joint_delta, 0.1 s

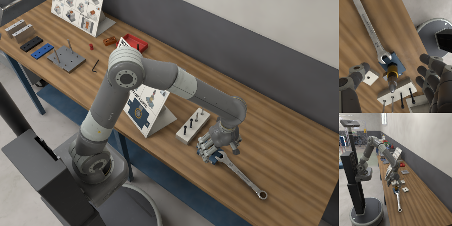R joints 11 24 -32 106 -3 67 142, 463 -303 150, -2 3 -100, -87 50 3, 112, tips 0 -73 177, 30 63 178, 0 63 178, -30 63 178. Torso joints 755. Base. Camera -120 -546 1237, 43 39 -81, 68 -73 1

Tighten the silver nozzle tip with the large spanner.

R546541519465515503414483t500509499i500489500m500489500r500489500 B500500500
